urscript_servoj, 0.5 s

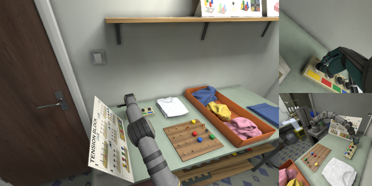R joints -17 58 -26 56 16 34 11, 701 28 865, 0 0 -100, 98 -21 0, 7, tips 11 29 104, 20 49 104, 5 49 105. Torso joints 490. Base. Camera 26 135 1482, 80 -22 -56, -27 -96 0
servoj([-0.2943, 1.0059, -0.4519, 0.9763, 0.2809, 0.5911, 0.1926])
rq_move(232)
set_thumb([0.011, 0.029, 0.104])
set_index([0.020, 0.049, 0.104])
set_middle([0.005, 0.049, 0.105])
set_torso([0.490])
set_base([0.000, 0.000, 0.0000])

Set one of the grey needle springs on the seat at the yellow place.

servoj([-0.2793, 1.0001, -0.4290, 0.9782, 0.2840, 0.5854, 0.1522])
rq_move(226)
set_thumb([0.011, 0.028, 0.104])
set_middle([0.005, 0.050, 0.105])
